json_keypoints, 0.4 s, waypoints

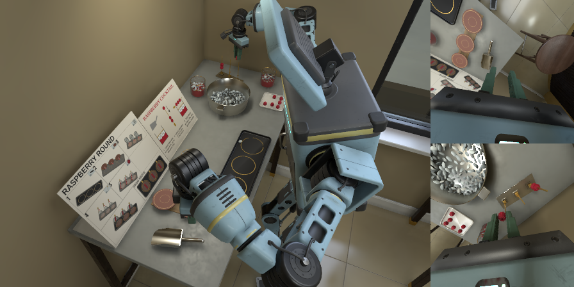R 250 -696 1038, 0 0 -100, 56 -83 0, 17. L 415 332 1183, 0 0 -100, -1 100 0, 27. Base. Camera 353 790 1970, 0 -68 -74, -100 -2 1
{"right": {"points": [250.4, -696.5, 1157.5, 239.6, -681.0, 1037.6, 260.7, -711.9, 1037.5]}, "left": {"points": [414.6, 332.6, 1302.9, 414.7, 355.7, 1182.8, 415.0, 308.4, 1183.0]}, "base": [0.0, 0.0, 0.000]}

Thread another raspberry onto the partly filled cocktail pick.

{"right": {"points": [314.3, -760.8, 1159.3, 302.9, -746.9, 1039.3, 326.9, -772.7, 1039.2]}, "left": {"points": [415.1, 332.5, 1302.6, 415.1, 355.6, 1182.5, 415.4, 308.3, 1182.8]}, "base": [0.0, 0.1, 0.000]}
